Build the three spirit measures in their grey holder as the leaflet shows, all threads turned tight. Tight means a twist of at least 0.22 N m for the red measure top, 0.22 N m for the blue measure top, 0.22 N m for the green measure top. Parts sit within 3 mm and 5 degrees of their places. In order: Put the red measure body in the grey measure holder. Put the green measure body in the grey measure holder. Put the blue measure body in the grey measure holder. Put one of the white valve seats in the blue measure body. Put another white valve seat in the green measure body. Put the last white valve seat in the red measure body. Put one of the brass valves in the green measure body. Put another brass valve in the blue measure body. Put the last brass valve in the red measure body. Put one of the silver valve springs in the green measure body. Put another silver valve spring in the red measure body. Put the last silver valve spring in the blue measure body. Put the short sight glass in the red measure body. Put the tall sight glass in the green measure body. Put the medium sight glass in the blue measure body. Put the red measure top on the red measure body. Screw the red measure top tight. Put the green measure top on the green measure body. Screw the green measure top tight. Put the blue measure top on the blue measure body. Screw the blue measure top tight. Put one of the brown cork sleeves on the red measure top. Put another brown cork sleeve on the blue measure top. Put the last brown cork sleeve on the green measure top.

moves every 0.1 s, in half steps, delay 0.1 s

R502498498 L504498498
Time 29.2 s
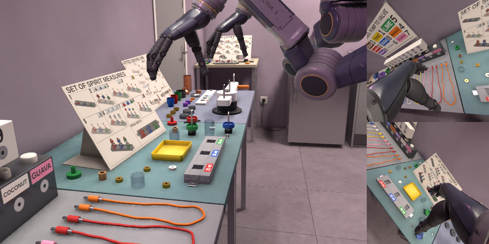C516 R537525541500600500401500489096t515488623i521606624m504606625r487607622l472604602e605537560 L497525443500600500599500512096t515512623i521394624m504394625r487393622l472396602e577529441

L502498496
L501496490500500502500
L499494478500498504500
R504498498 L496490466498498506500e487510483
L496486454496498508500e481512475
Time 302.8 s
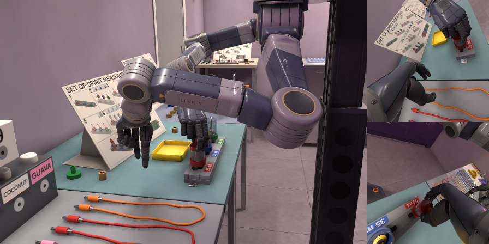C516 R508584485500600500514500401037t514520624i523571625m506573625r490541557l479541552e515520586 L473576443500600500526500404046t515484624i524423625m506423625r490460566l478461560e550543406

R502500504500562500500t502516497r499501499l500501499
R504500504500562500500e496480500
R504500502500562500500
R502500502502564500500t502515497i500494499m500491497r500501499l500500499
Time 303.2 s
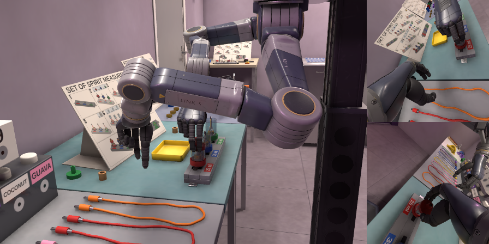C516 R508584485500600499468499405037t514520624i523571625m506573625r490542557l478542551e515516587 L473576443500600500526500404046t515484624i524423625m506423625r490460566l478461560e550543406

R502500502502566500500
R502500502502568500500r500501499
R502500504502568502500t502516497
R502500504502568502500e501530448
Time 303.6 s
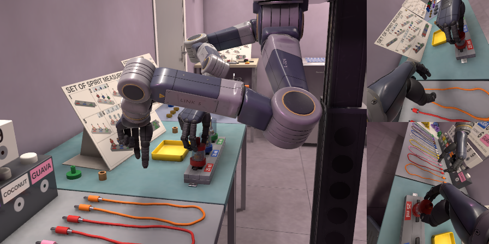C516 R508584485500600499430499428037t514520624i524571625m507573625r490543556l478542551e515523583 L473576444500600499526500404046t515484624i524423625m506423625r490460566l478461560e550543406

R502500502502570500500
R500500502502570500500e505522434
R502500504502568500500
R504500504502568500500e510518429
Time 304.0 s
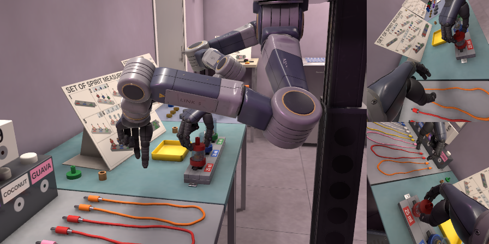C516 R508584485499600499404499472037t514520624i524571625m507573625r490543556l478542551e516529572 L473576443500600499526499404046t515484624i524423625m506423625r490460566l478461560e550543406

R504500504504568498500
R504500504504558498500
R504500504502544500500
R504498504502526500500
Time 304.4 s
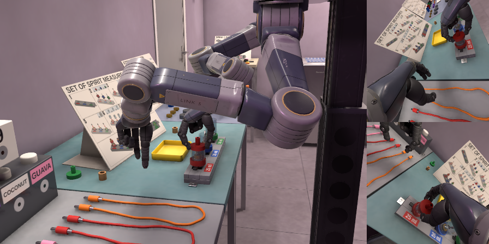C516 R508584485499600500402499518037t515520624i524571625m507573625r490543556l478542551e519533558 L473576443500600500526500404046t515484624i524423625m506423625r490460566l478461560e550543406

hold
hold
hold
Rt502514497
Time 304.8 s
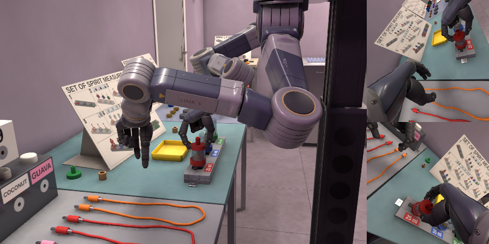C516 R508584485499600501403499525037t515520624i524571625m507573625r490543556l478542551e520534555 L473576444500600499526499404046t515484624i524423625m506423625r490460566l478461560e550543406

Rt501506499i499498499m500496499
R502500502500498500500t500499500i500501500m500501500
R502500502500494500500t500498500i500502500m500502500
R504498502500482500500t500497500i500503500m500503500e491488514
R504498502500466500500t500496500i500504500m500504500
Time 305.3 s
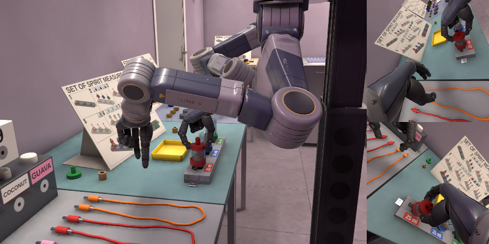C516 R508584485499600501402499518041t515518624i524573625m507575625r490543556l478542551e519533557 L473576443500600500526500404046t515484624i524423625m506423625r490460566l478461560e550543406

R502500502500444498500t500495500i500507500m500506500r500499502l500499501
R502500502500428498500m500504500r500498506l501498505e486482571
R502498502498420500500r500499505l500499504
R502498502498420500500r500498504l501498504e490470579
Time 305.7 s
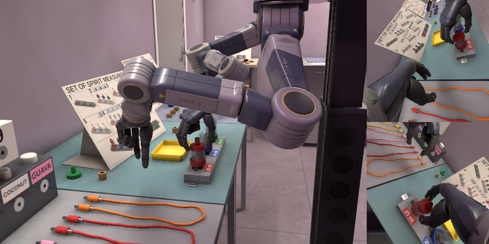C516 R508585485500600501403500475051t515513624i524580625m507580625r490541559l478540553e517531566 L473576444500600500526500404046t515484624i524423625m506423625r490460566l478461560e550543406

R504498502500420500500r500499505l501499505
R502498500500420500500r500499505l501499504
R504498500498418500500r500501503e497458552
R502498502498420498500r500500502l500500501
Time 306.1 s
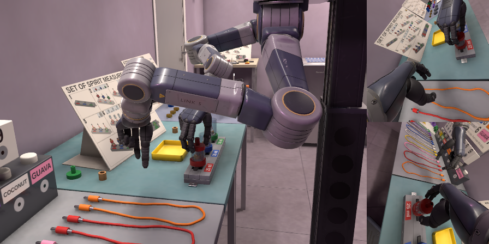C516 R509585485499600501442500418052t515513624i524580625m507580625r490540565l479539559e515521584 L473576444500600500526500404046t515484624i524423625m506423625r490460566l478461560e550543406

R500498502498430498500r500500501
R500498502498438500500
R500498502500440500500
R500498500500440500500
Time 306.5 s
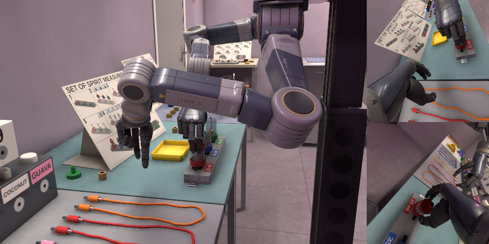C516 R508585485499600500483500401052t515513624i524580625m507580625r490540566l479539559e514515587 L473576444500600499526500404046t515484624i524423625m506423625r490460566l478461560e550543406

R502498500498438500500
R504498500498432500500
R504498502500424500500e500532458
R504498502500420500500
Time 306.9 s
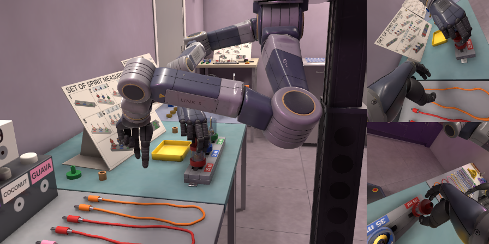C516 R508584485500600500532500405052t515513624i524580625m507580625r490540566l479539559e515521584 L473576444500600499526500404046t515484624i524423625m506423625r490460566l478461560e550543406

R504498500500418500500e494506426
R502500502500418500500
R502500502500420500500t500502500i500498500m500498500
R504500502500432500500t500510500i500495500m500495500e502486418
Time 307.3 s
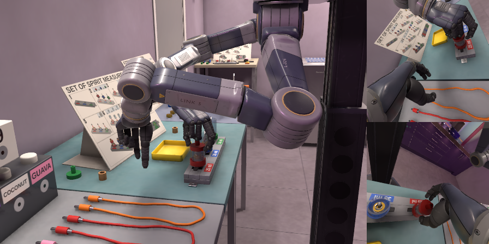C516 R508584485500600499582499442052t515513624i524580625m507580625r490540566l479539559e514523569 L473576443500600499526500404046t515484624i524423625m506423625r490460566l478461560e550543406

R502498502500448500500t500510500
R502498502500470502500t500505500i500495500m500495500
Rt500498500i500495500m499500500
Ri500495500
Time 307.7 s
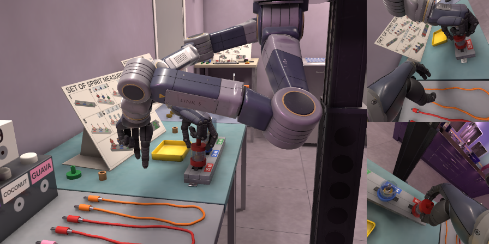C516 R508584485501600499596499472041t516519625i524574625m507576625r490540566l479539559e515521556 L473576443500600499526500404046t515484624i524423625m506423625r490460566l478461560e550543406

R502500504500504500500t500505499i499499500m500498499
R502498502500514500500t500513498i499497499m500494499r500500498l500501498
R502498500500526500500t501519497i499495499m500491498r500500497l501500497
R502498502500542500500t501517497i499492499l501501497
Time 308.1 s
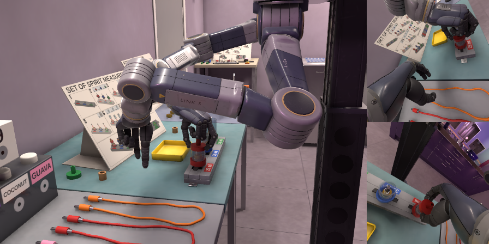C516 R508584485500600500592499462038t515521624i523573625m506575625r490540564l479539558e514521560 L473576443500600500526500404046t515484624i524423625m506423625r490460566l478461560e550543406

R502500502500558500500t501513498i499493499r500500497l501501497e497506564
R502500502500564500500t501511498m500493498r500500497
R502498502500566500500l500500498
R504498502498568500500t502512498i500494499r500500497l500500498e503500566
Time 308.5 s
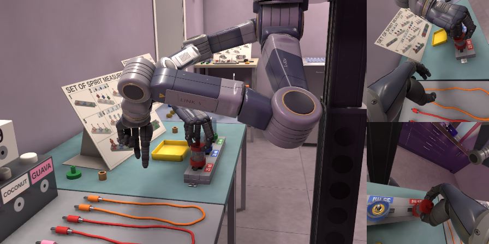C516 R508584485500600500565500424037t514521624i523572625m506574625r490540561l479540555e514523574 L473576444500600499526500404046t515484624i524423625m506423625r490460566l478461560e550543406

R502498502498568502500l500500498
R502498502500566502500r500501497l500501498
R502498502500566500500l500501498e498466532
R502500502500566500500t502514497m500492498r500501498
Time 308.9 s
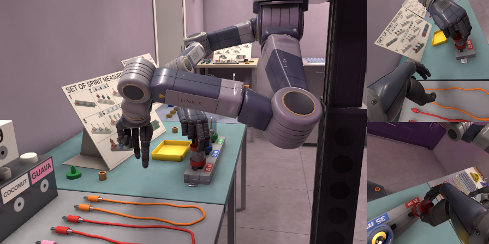C516 R508585485499600500519500402037t515520625i524572625m506574625r490541558l479541552e515519585 L473576444500600500526500404046t515484624i524423625m506423625r490460566l478461560e550543406

R502500502500564500500t502516496i499493498r500501498l500501499
R502498502500560500500t502517496i499492498m500491498e496472502
R504498502500560500500t502515497i499493498m499492498r499501499
R504498502500560500500t502517497i499492499m499491498r499502499
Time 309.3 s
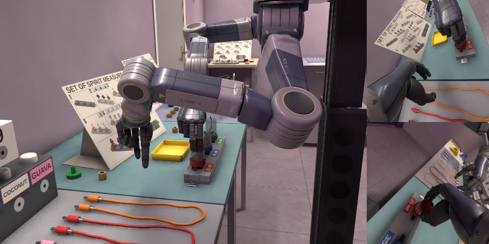C516 R508585485499600500473499404037t515521624i524572625m506574625r490542556l478542551e514512586 L473576443500600500526500404046t515484624i524423625m506423625r490460566l478461560e550543406

R502498502500564500500
R502498500500568500500
R502498502500568500500t502516496e502538462
R500498502502568500500
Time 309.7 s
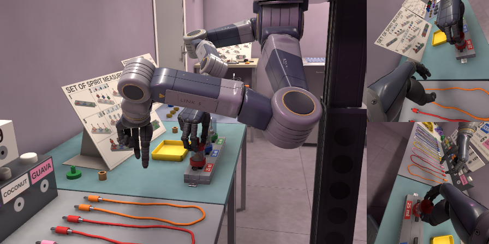C516 R508584485499600499435499424037t515521625i524572625m506574625r490543556l478542551e515519584 L473576444500600499526500404046t515484624i524423625m506423625r490460566l478461560e550543406

R500500502502568500500t502515497m500492498
R502500502502568500500e503524436
R504500502502568500500
R504498502502568500500
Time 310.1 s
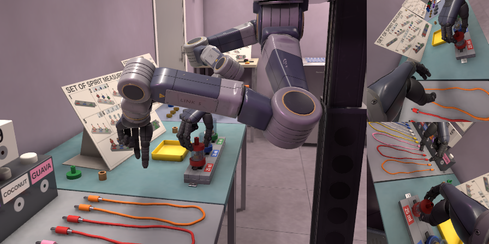C516 R508584485499600499406499466037t515521625i524572625m506574625r490543556l478542551e515525573 L473576443500600499526499404046t515484624i524423625m506423625r490460566l478461560e550543406

R504498504502568498500e511518431
R502500504502564498500
R504500502502552500500t502513497i498493498
R504500502502534500500
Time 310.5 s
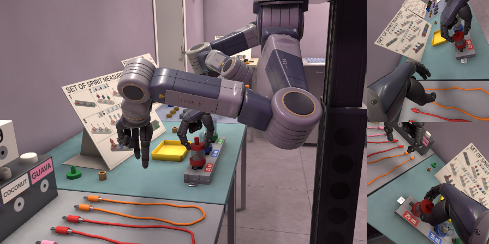C516 R508584485499600500402499518037t515521625i524572625m506574625r490543556l478542551e518531557 L473576443500600500526500404046t515484624i524423625m506423625r490460566l478461560e550543406

R504498502500516500500t502511498i499495499m500494499
hold
Rt502512498
hold
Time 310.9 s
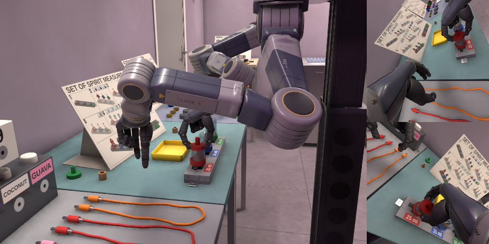C516 R508584485499600500403499525037t516520625i524572625m506574625r490543556l478542551e519532555 L473576444500600499526500404046t515484624i524423625m506423625r490460566l478461560e550543406

Rt501508499i499496500m500496499
Rt500502500i500499500m500499500
Rt500499500i500501500m500501500
R502500502500498500500t500498500i500502500m500502500
R502500502500492500500t500497500i500504500m500504500
R502498502500478500500t500494500i500505500m500505500r500499501l500500501e493490518
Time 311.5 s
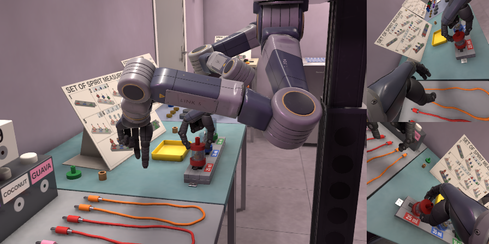C516 R508584485499600500403499524041t516519625i524574625m506576625r490543556l478542551e519531555 L473576443500600499526500404046t515484624i524423625m506423625r490460566l478461560e550543406

R502498502500460500500i500506500r500498504l501498503
R502498502500440500500i500504500r500499503l500499503e485480555
R502500502500426500500r500499506l501498505
R502498504500420500500l500499503e488472577
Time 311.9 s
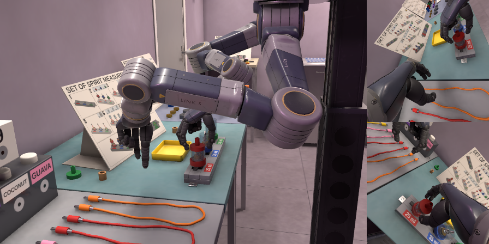C516 R508584485499600501400499494052t515513625i524580625m506580626r490541559l478540554e516529563 L473576443500600500526500404046t515484624i524423625m506423625r490460566l478461560e550543406

R504498502500420500500r500500503
R504498502500420498500r500500502l500500502e496468572
R504498502498420498500r500500502
R504498502498420498500e498458548
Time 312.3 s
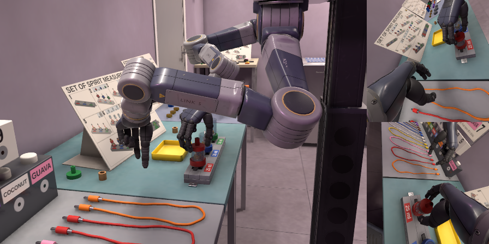C516 R508585485499600501422500438052t516513625i524580625m506580626r490541563l478539557e514522579 L473576444500600499526500404046t515484624i524423625m506423625r490460566l478461560e550543406

R502500502500422500500r500500502l501500501
R500498500498432500500l501500501
R500496500498440498500r500499501
R500498500498444500500r500499501
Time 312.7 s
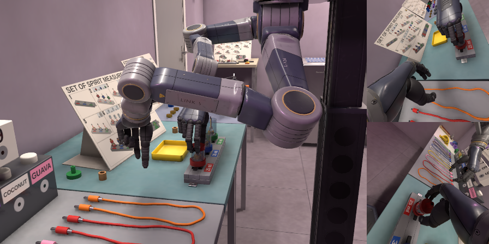C516 R508585485499600501474500403052t516513625i524580625m506581626r490541565l479540559e514511586 L473576444500600499526500404046t515484624i524423625m506423625r490460566l478461560e550543406

R500498500498444500500
R502498502500442500500e508552496
R504498502500434500500
R504500502500426500500
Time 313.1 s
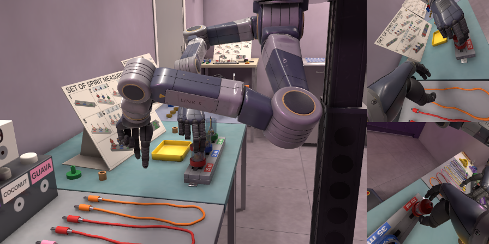C516 R508585485499600500518500402052t516513625i524580625m506581626r490540566l479540559e515520584 L473576444500600499526500404046t515484624i524423625m506423625r490460566l478461560e550543406

R502498500500420500500
R502500500500420500500
R502500502500420500500e496498420
R502500502500418500500t499501500i500499500m500499500
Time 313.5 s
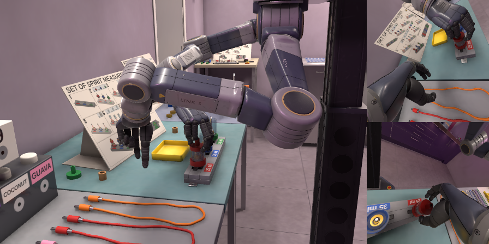C516 R508585485500600500570500429052t516513625i524580625m506581626r490540566l479540559e514523570 L473576443500600499526500404046t515484624i524423625m506423625r490460566l478461560e550543406

R502498502500430500500t499509500i500495500m500495500
R504498502500448502500t500510500
R502498502500468502500t500505500i500495500m500495500e502484458
Rt500498500i500495500m500495500
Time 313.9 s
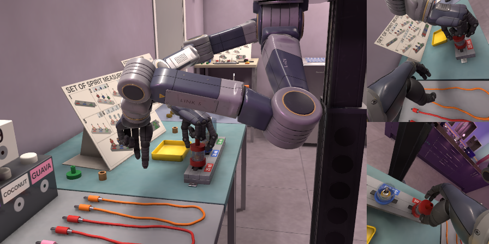C516 R508584485501600499594499466043t515518625i524577625m506577626r490540566l479540559e515522558 L473576443500600499526500404046t515484624i524423625m506423625r490460566l478461560e550543406

Rt500501500i500499500m500499500
R502500504500502500500t500509498i500498499m500498499r500500499
R502500502500512500500t501517496i499496499m500497498r500500497l500500497
R504498502500526500500t500511498i499497500m500497499
